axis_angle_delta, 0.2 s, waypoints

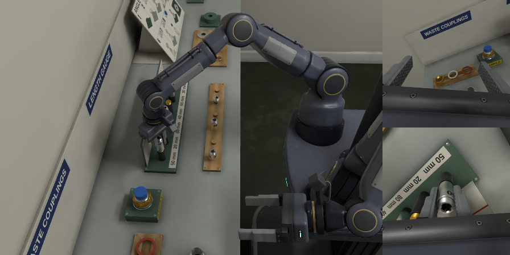R 592 -37 90, 0 0 -100, 61 79 0, 24. L 322 343 321, 98 -7 -21, -15 -89 -43, 110. Base. Camera 373 743 1047, 9 -66 -74, -100 -8 -5

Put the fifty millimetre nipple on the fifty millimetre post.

right position: -0.1 0.0 0.0; rotation: 0.00 0.00 -1.00 53.1; gripper: 1.3
left position: 0.0 0.0 0.0; rotation: 0.52 -0.83 -0.22 0.1
base: 0.0 0.0 0.0
